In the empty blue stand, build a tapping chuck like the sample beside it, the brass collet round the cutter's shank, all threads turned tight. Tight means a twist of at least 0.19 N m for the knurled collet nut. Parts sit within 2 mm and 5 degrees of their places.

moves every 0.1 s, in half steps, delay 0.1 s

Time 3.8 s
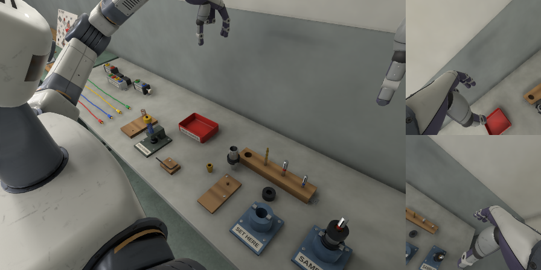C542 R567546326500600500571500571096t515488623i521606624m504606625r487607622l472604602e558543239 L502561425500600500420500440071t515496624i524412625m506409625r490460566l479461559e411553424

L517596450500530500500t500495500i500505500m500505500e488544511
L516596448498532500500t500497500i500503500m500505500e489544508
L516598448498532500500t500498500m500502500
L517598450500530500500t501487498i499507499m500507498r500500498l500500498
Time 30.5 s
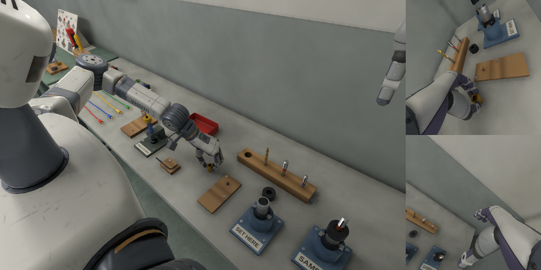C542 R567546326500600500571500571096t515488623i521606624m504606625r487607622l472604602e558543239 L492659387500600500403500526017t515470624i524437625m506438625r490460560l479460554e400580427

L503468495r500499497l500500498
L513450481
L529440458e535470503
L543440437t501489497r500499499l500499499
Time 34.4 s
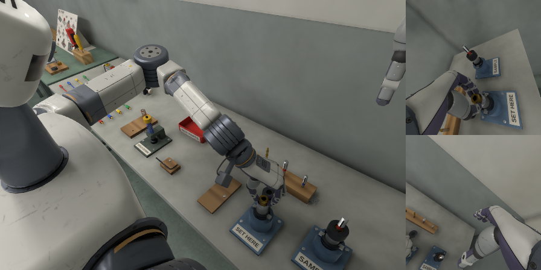C542 R567546326500600500571500571096t515488623i521606624m504606625r487607622l472604602e558543239 L528634334500600500403500526021t515472624i524436626m506437625r490458556l478458551e457571408

Lt500503500l500501503
Lm500498500r500501507l501502506
Lr500501505l501500503
L500492502r500500504l500500503
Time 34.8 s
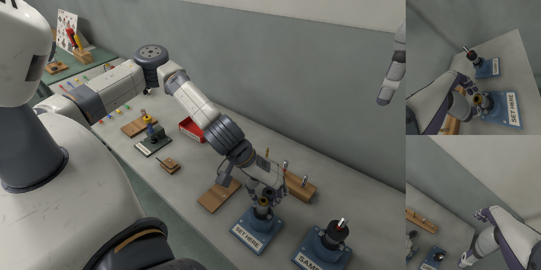C542 R567546326500600500571500571096t515488623i521606624m504606625r487607622l472604602e558543239 L528634334500600500403500526031t515476624i524430626m506430625r490460562l478460556e457571408

L503480504r500500502l500500502
L511474516r500500502
L525480536r500500502
L540490558l501500501
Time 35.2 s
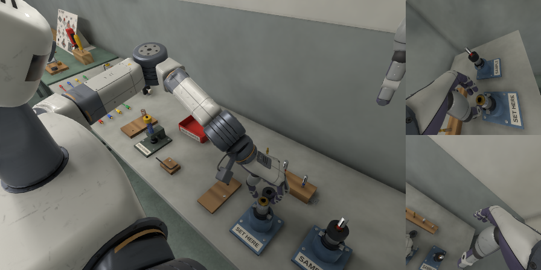C542 R567546326500600500571500571096t515488623i521606624m504606625r487607622l472604602e558543239 L529630336500600500403500526031t515476624i524430626m506431625r490460565l478460558e456568409

L549498574e482498514
L557504585e486502511
L560506588l500501501e493506505
L557506585
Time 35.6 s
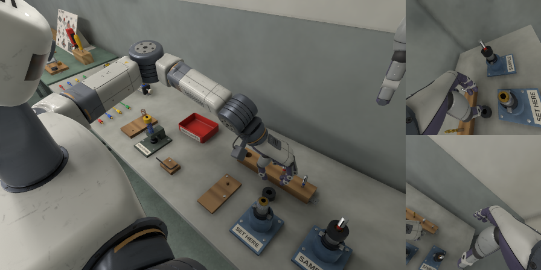C542 R567546326500600500571500571096t515488623i521606624m504606625r487607622l472604602e558543239 L538630350500600500403500526031t515476624i524430626m506431625r490460566l479460559e453568411

L554504579
L546504569
L537510556
L528512539
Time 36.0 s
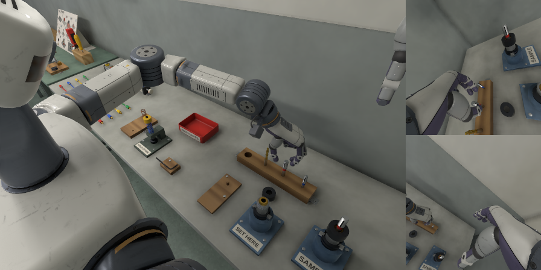C542 R567546326500600500571500571096t515488623i521606624m504606625r487607622l472604602e558543239 L550631367500600500403500526031t515476624i524430626m506431625r490460566l479461560e454573411

L517516525
L509514513
L503508504
hold
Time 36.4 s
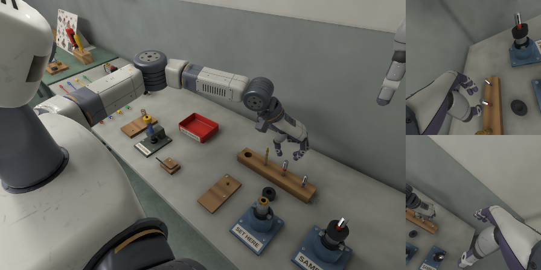C542 R567546326500600500571500571096t515488623i521606624m504606625r487607622l472604602e558543239 L554634372500600500403500526031t515476624i524430626m506431625r490460566l479461560e455575410

hold
L500518500e504500499
L502534500
L502542500
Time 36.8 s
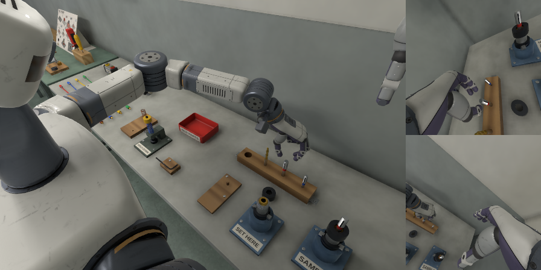C542 R567546326500600500571500571096t515488623i521606624m504606625r487607622l472604602e558543239 L554636372500600500403500526031t515476624i524430626m506431625r490460566l479461560e455576410

L500540500t500495500i500506499m500504500
L500532502
L500524500i500505500m500504500
L500512500500500500500t500497499i500501500m500501500r500500499l500500499
